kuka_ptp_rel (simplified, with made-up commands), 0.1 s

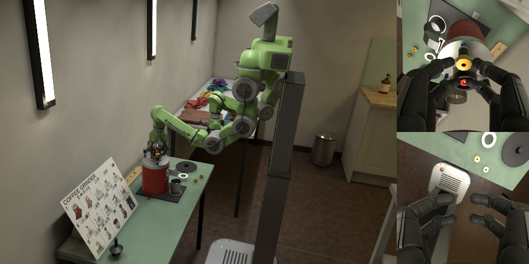R joints -35 -60 71 101 122 146 -138, 258 -71 1019, 0 0 -100, 42 -91 0, 20, tips 19 -18 131, 18 18 130, -18 18 130, -18 -18 130. L joints -4 -4 39 78 146 132 -14, 518 103 994, 12 -25 -96, 90 43 0, 27, tips 18 22 147, 18 -21 147, -18 -11 144, -18 13 144. Torso joints 846. Base. Camera -53 1595 1811, 21 -89 -40, -96 -26 7

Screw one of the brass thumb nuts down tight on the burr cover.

R: PTP_REL {A1 -0.04, A2 -0.02, A3 -0.02, A4 0.05, A5 -0.01, A6 0.00, A7 0.04}
R: GRIP(20.1)
L: PTP_REL {A1 0.00, A2 -0.06, A3 0.05, A4 0.02, A5 0.00, A6 0.00, A7 0.00}
L: GRIP(17.3)
L: SET_thumb({thumb_x 0.0, thumb_y -2.1, thumb_z 1.0})
L: SET_index({index_x 0.0, index_y 2.0, index_z 1.0})
L: SET_ring({ring_x 0.0, ring_y -1.2, ring_z 0.3})
